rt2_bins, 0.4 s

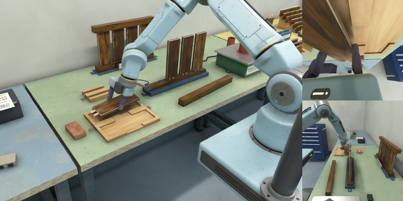R 517 286 46, 4 33 -94, -99 -9 -7, 62. Base. Camera -206 688 592, 67 -51 -53, -59 -81 2

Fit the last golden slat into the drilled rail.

0 129 108 162 118 88 171 68 128 128 128
